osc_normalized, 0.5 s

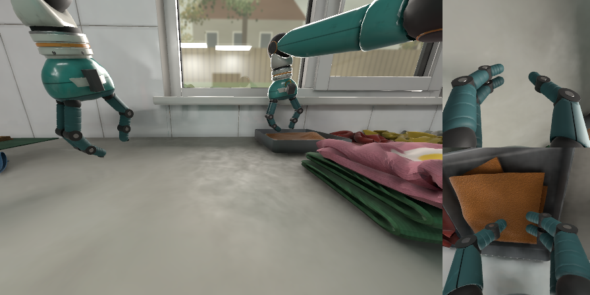R 693 -216 849, 5 -18 -98, 1 98 -18, 31, tips 0 -24 146, 12 23 147, -12 23 146. L 479 229 841, 31 0 -95, 86 -42 28, 39, tips 0 29 146, 12 -28 147, -12 -28 147. Base. Head 0 15. Camera 183 0 907, 97 0 -26, 0 -100 0

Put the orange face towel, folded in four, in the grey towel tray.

[0.018, 0.002, -0.239, 0.000, 0.000, 0.000, 0.51, 0.000, 0.000, 0.000, 0.000, 0.000, 0.000, 0.000, 0.000, 0.000, 0.000, 0.000, 0.000, 0.000, 0.000, 0.000, 0.38, 0.000, 0.000, 0.000, 0.000, 0.000, 0.000, 0.000, 0.000, 0.000, 0.000, 0.000, 0.000, 0.000, 0.000]
